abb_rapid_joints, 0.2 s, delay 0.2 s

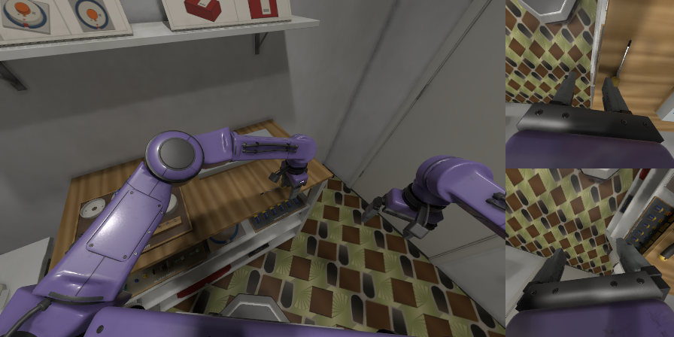R joints 127 94 64 132 -42 -124 105, 358 -354 190, 0 0 -100, 39 92 0, 94. L joints 109 -11 58 63 -32 -83 23, 511 -105 115, 0 0 -100, 89 45 0, 50. Torso joints 803. Base. Head 4 48. Camera 131 6 648, 67 5 -74, 7 -100 0
T_ROB_R: MoveAbsJ [126.6,94.4,63.9,132.2,-41.9,-123.7,105.1], vmax, fine, tool0;
T_ROB_R: g_MoveTo 94.0;
T_ROB_L: MoveAbsJ [108.8,-10.9,58.3,63.1,-31.7,-82.8,23.1], vmax, fine, tool0;
T_ROB_L: g_MoveTo 50.0;
Set_torso [803.3];
Set_base [0.0,0.0,0.0];
Set_head [4.2,47.9];

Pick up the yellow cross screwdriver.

T_ROB_R: MoveAbsJ [126.7,94.9,64.1,132.7,-41.6,-124.1,105.4], vmax, fine, tool0;
T_ROB_L: MoveAbsJ [109.2,-10.7,58.4,63.9,-31.8,-82.5,23.4], vmax, fine, tool0;
Set_base [86.4,0.0,0.0];
